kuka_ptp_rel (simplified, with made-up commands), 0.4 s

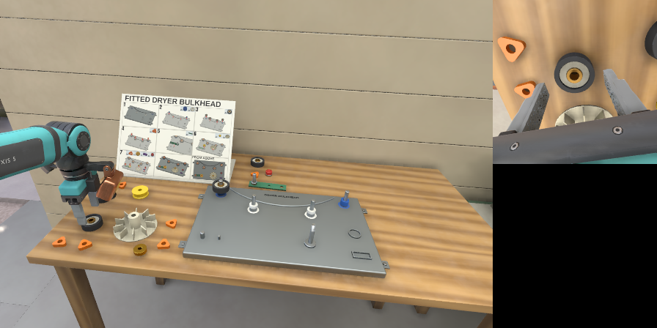R joints -18 -21 125 0 76 80, 418 117 52, 0 0 -100, 88 47 0, 70. Camera 29 -547 595, 78 36 -50, 44 -90 4

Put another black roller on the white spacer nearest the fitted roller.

PTP_REL {A1 0.12, A2 0.31, A3 1.60, A4 0.00, A5 -1.90, A6 -0.12}
